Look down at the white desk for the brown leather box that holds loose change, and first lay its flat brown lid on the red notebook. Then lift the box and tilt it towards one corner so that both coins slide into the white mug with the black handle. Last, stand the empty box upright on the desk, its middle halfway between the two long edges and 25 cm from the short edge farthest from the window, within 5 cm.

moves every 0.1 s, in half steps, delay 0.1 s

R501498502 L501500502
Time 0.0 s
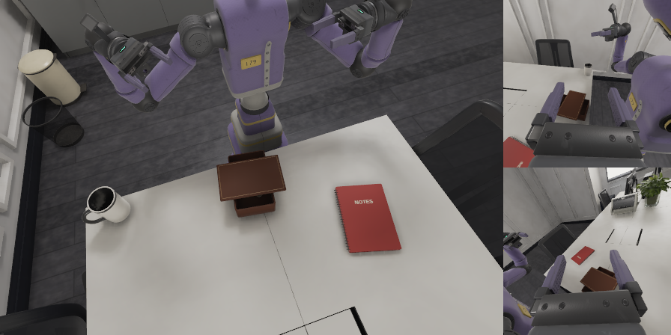C561 R447597356579507438439522424068e411648392 L534599384408507461461509592068e578648418

R501504502 L501504502e505504506
R501518502e500520500 L501518502e514514517
R501534502e501536498 L501536502e518528522
R499546502e503546497 L501546502e516538522
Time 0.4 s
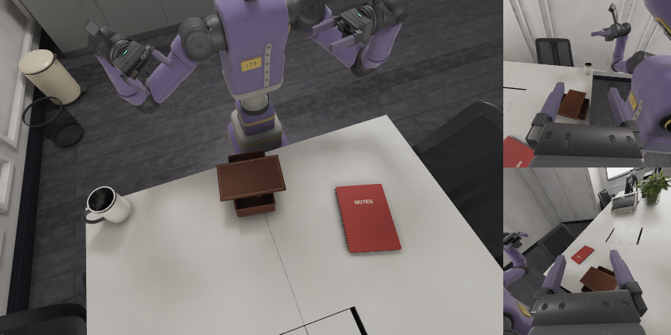C561 R447600356578507438439522424068e411650392 L535602383408507461461509592068e580650420

R499552502e507552498 L501550502e513542520
R501546502e505546497 L499546502e512538516
R501540504e501540496 L499542504e511536514
R501532504e495532494 L501532504e514528508
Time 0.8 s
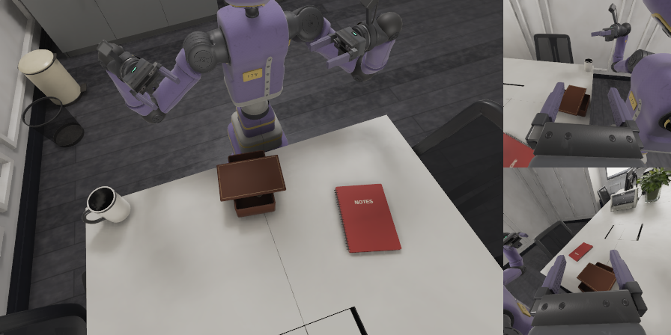C561 R447610356578507438439522424068e412661392 L535612383408507461461509592068e583659425

R501516504e492518493 L501516504e515514505
Le510502503
R499498504
hold
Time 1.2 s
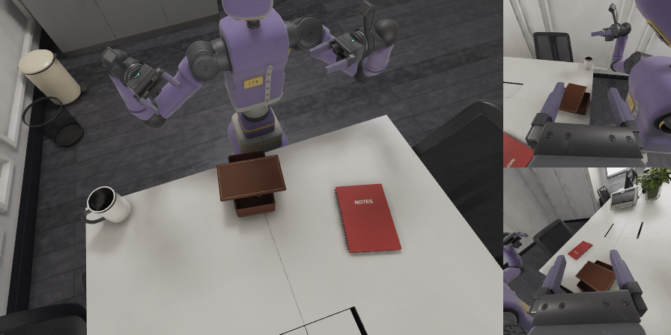C561 R447614356578507438439522424068e411666390 L535616383408507460461509592068e586662427

hold
hold
L500506500505498497500
L499516496511496493497
L497528489518494489500
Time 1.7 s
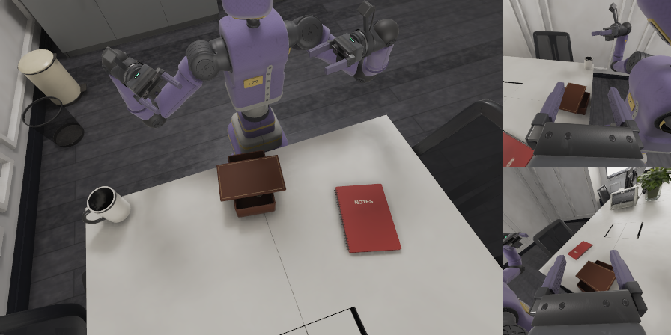C561 R447614356578507438439522424068e411666391 L535617383409509460461507592068e586662427

L496542480530490484495
L495554475539488480500
L496564472544488480500
L495570469547488481500
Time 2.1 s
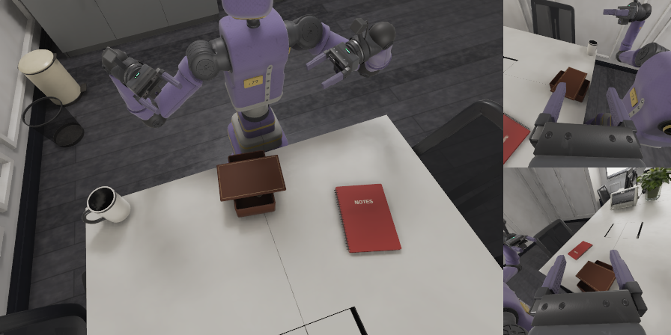C561 R447614356578507438439522424068e411666391 L534624379412524458456496590063e589657429

L494572471548488485496
L492574472549488490500
L492576472550488494500
L490578472549490502500
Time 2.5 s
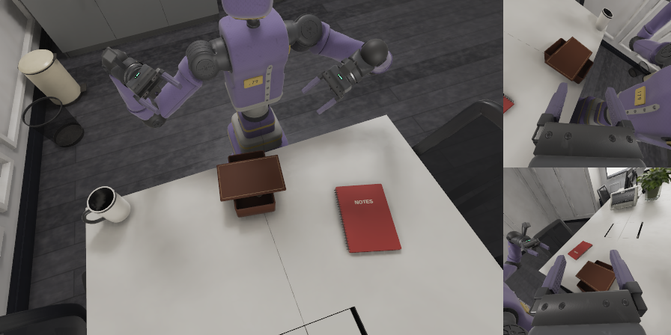C561 R447614356578507438439522424068e411666391 L532640372420549465447471579059e589654425

L487580473550490509496
L487578475550490515500
L486576477546490520500
L485574481542490527500
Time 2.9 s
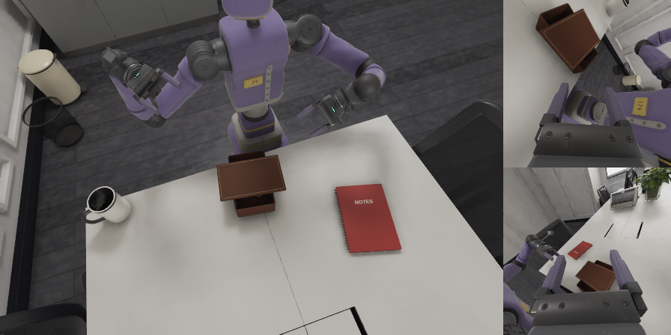C561 R447614356578507438439522424068e411666391 L529657366421557480443442558055e585659420

L484570483538490532496
L484564483535488536500
L484560485532488539500
L483558489527488542500
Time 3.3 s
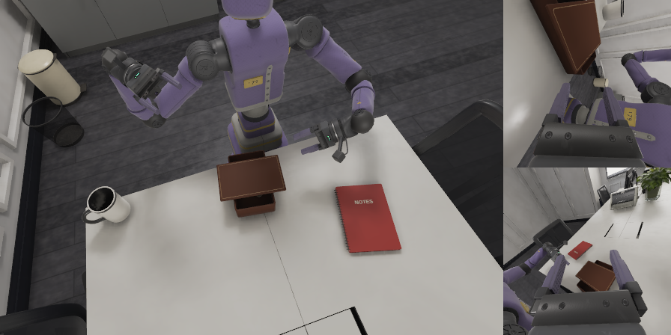C561 R447614356578507438439522424068e411666391 L525675360409540491459413528051e579668418

L484552491525486541500
L486544492522488538500
L485536494517490534500
L489522497512492524500
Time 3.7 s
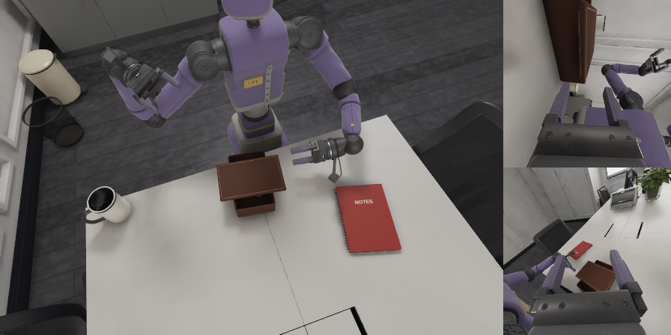C561 R447614356578507438439522424068e411666391 L522687357401512488487401506051e571678419

L494512500506494514500
hold
L499500502
hold
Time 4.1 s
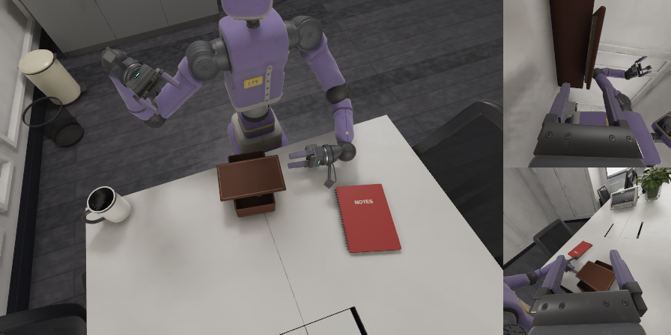C561 R447614356578507438439522424068e411666391 L520691356401500484500400500051e567681420

hold
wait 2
L503498505
L503496505
hold
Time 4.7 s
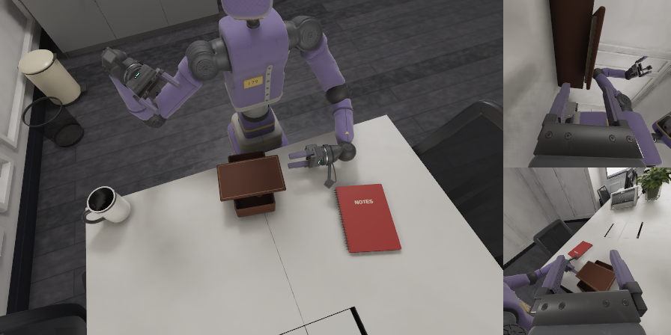C561 R447614356578507438439522424068e411666391 L520691357401500484500400500051e567681420

hold
hold
L493498502
L483498501
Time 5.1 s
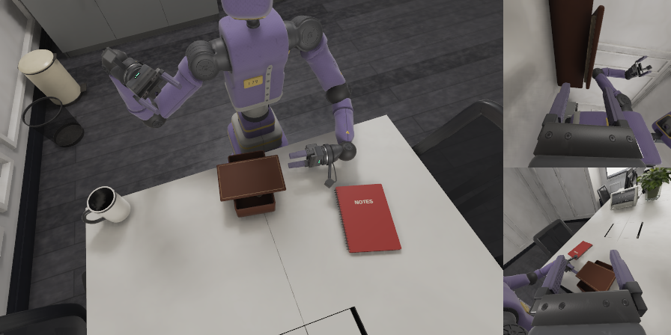C561 R447614356578507438439522424068e411666391 L520690357401500484500400500051e567681420

L469496499
L457494498
L451496498
L452496498
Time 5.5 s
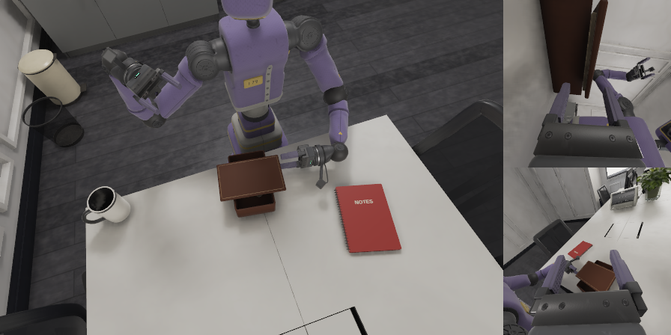C561 R447614356578507438439522424068e411666391 L512690356401500484500400500051e565682419

L465496500
L479496500
hold
hold
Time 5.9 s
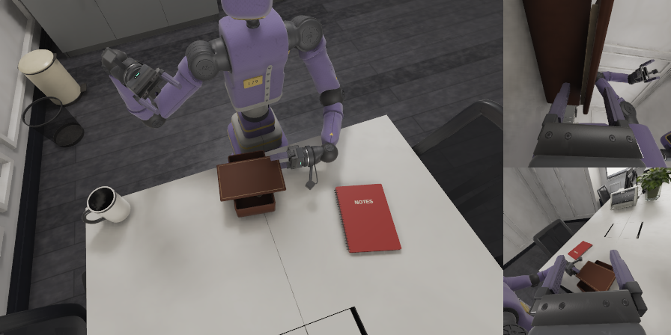C561 R447614356578507438439522424068e411666391 L505689355401500484500400500051e562683418

L501498502500500500460
L499498502500500500460
L499498502500500500460
L501498502500500500460
L501498504500500500469
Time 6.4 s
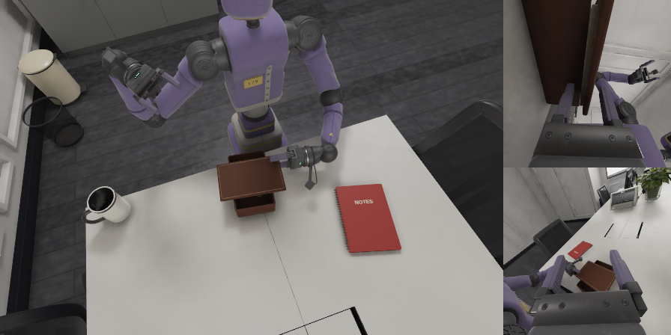C561 R447614356578507438439522424068e411666391 L504689355401500484500400500038e562683418

hold
L501498502
hold
hold
L501492502
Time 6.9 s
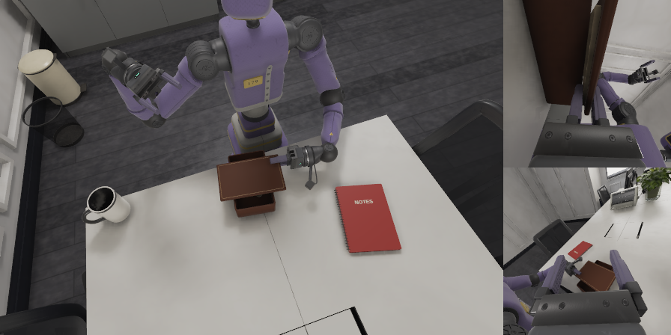C561 R447614356578507438439522424068e411666391 L505689355401500484500400500012e562683418

L506482502499498502500
L520468497499492502500
L536456490500484500500
L560450482498478499500
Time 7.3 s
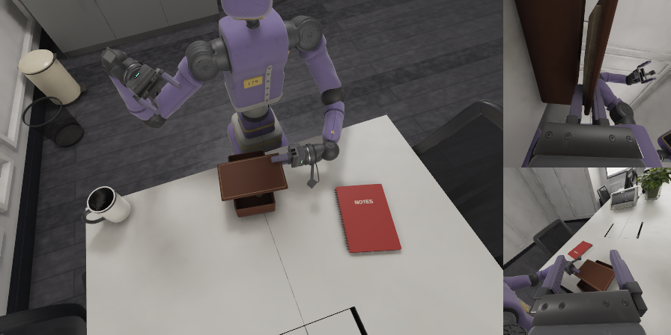C561 R447614356578507438439522424068e411666391 L505687355402500482500400499012e564683419

L580454478501472498500
L595466474501468498500
L603478470501468496500
L607488469504468495500
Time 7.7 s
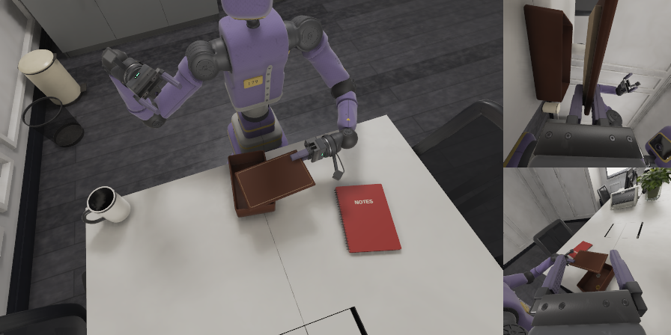C561 R447614356579507438439522424068e411666391 L520677350407502464498400499012e572678424

L609496470504468493500
L611504471505468491500
L609512470507466492500
L609520470507466490500
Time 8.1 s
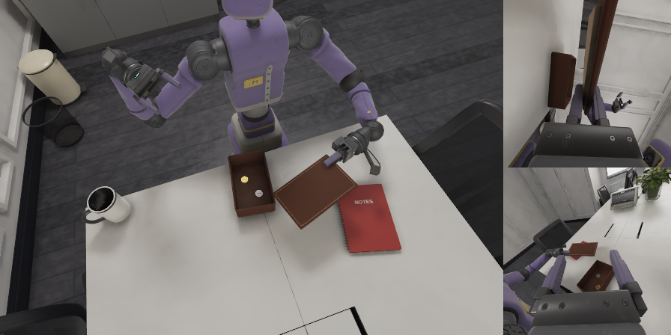C561 R447614356579507438439522424068e411666391 L547676342420509441493400494012e578673426

L607528471509468490500
L595538476511470491500
L579546482511472491500
L554546487509478492500
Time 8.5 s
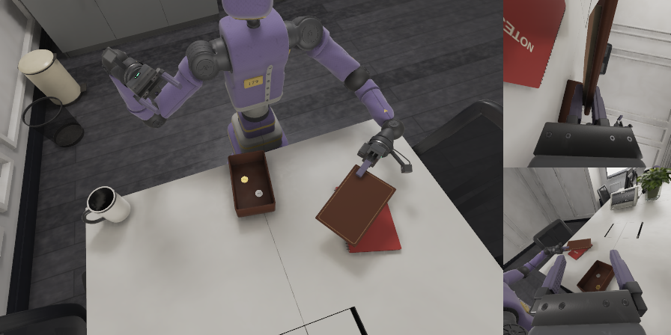C561 R447614356578507438439522424068e411666391 L570682335438519424488402485012e581669424

L531540493506486495500
L513526498503494497500
L502514501
hold
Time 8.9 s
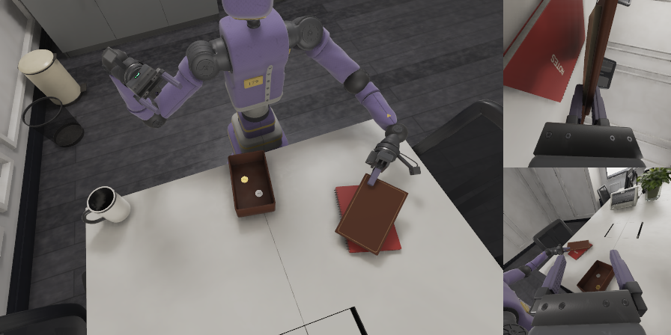C561 R447614356578507438439522424068e411666391 L578690333447525419487403479012e579670422

hold
L499498504
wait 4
L497498503
hold
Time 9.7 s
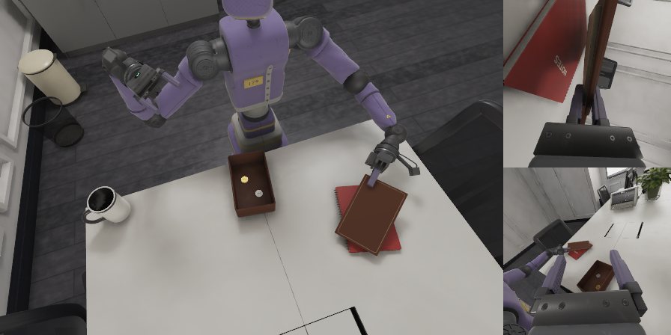C561 R447614356578507438439522424068e411666391 L578691333448526419486403478012e579670422

hold
hold
R504506499499498502496 L499498504500500500510
R509516492500494506493 L497500503500500500522
R518528480500488513500 L497504503
